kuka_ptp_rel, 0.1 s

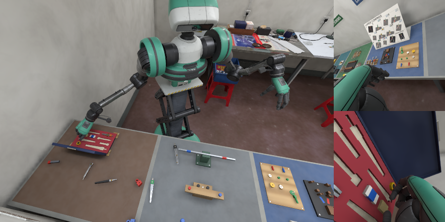R joints -33 2 69 100 27 -41 -35, 6 -694 806, -31 -40 -86, 78 -62 0, 13, tips 17 27 107, 17 67 108, 6 43 74, -10 41 66, -21 39 59. L joints 6 38 23 132 45 -102 11, 397 358 1086, 1 0 -100, -100 0 -1, 96, tips 15 12 123, 21 -106 124, 4 -106 125, -13 -107 122, -28 -104 102. Torso joints 342. Base. Camera 711 -427 1659, -61 28 -74, 40 92 2

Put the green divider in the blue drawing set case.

R: PTP_REL {A1 -0.20, A2 -0.24, A3 0.91, A4 3.78, A5 2.71, A6 -4.90, A7 1.85}
R: GRIP(13.1)
L: PTP_REL {A1 0.07, A2 0.03, A3 -0.07, A4 -0.05, A5 0.00, A6 -0.01, A7 0.03}
